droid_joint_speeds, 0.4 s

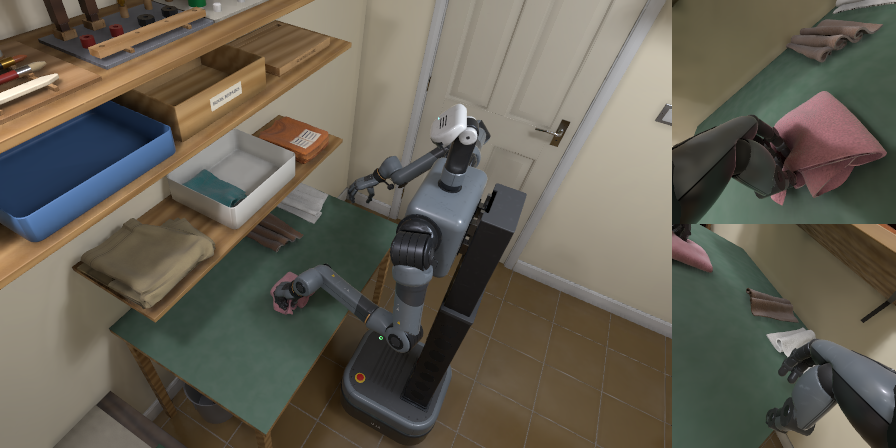R joints -7 86 -40 117 30 -14 36, 439 -344 100, 5 2 -100, 89 45 5, 48, tips 17 14 124, 27 79 125, 6 79 124, -15 79 121. L joints -17 14 -16 111 1 -60 15, 442 245 37, -9 0 -100, -100 2 9, 13, tips 17 -32 124, 26 -70 125, 6 -53 126, -13 -48 121. Torso joints 746. Base. Camera -58 998 1365, 29 -64 -71, -88 -47 7

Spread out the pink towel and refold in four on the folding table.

[0.00, 0.00, 0.00, 0.00, 0.00, 0.00, 0.00, 0.50, 0.000, 0.000, 0.000, 0.000, 0.000, 0.000, 0.000, 0.000, 0.000, 0.000, 0.000, 0.000, -0.01, 0.00, 0.00, 0.00, -0.01, 0.01, 0.00, 1.00, 0.013, -0.083, -0.041, -0.005, 0.049, -0.016, 0.000, 0.018, -0.013, -0.001, -0.009, 0.000, 0.000, 0.000, 0.000, 0.000]
